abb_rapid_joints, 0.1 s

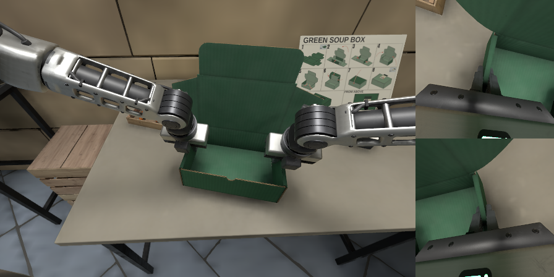R joints 100 34 -119 114 64 -63 90, 455 -122 82, 38 0 -92, -1 -100 0, 9. L joints 101 35 -120 114 64 -62 87, 457 129 80, 37 -1 -93, -1 -100 0, 9. Torso joints 425. Base. Head 11 46. Camera 119 15 480, 68 13 -72, 19 -98 0
T_ROB_R: MoveAbsJ [100.1,34.1,-118.8,114.3,63.5,-63.1,89.6], vmax, fine, tool0;
T_ROB_R: g_MoveTo 9.2;
T_ROB_L: MoveAbsJ [100.7,35.1,-119.8,113.9,64.4,-61.6,87.1], vmax, fine, tool0;
T_ROB_L: g_MoveTo 9.3;
Set_torso [425.1];
Set_base [0.0,0.0,0.0];
Set_head [10.9,45.8];

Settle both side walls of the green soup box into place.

T_ROB_R: MoveAbsJ [102.4,34.7,-117.6,115.3,66.4,-64.6,88.5], vmax, fine, tool0;
T_ROB_R: g_MoveTo 6.7;
T_ROB_L: MoveAbsJ [103.0,35.9,-118.5,115.0,67.3,-63.1,85.5], vmax, fine, tool0;
T_ROB_L: g_MoveTo 7.2;
Set_base [0.1,-0.1,0.0];
Set_head [10.8,45.6];
